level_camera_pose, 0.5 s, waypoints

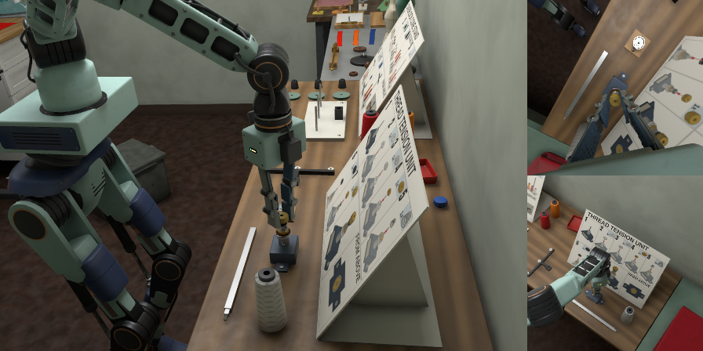R -15 553 778, 0 100 0, 77 0 64, 23. Base. Camera 654, -4 52 86, 100 8 0
R496638444500600500577500564023 B500500500

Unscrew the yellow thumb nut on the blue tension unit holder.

R496638444499600500576500565034
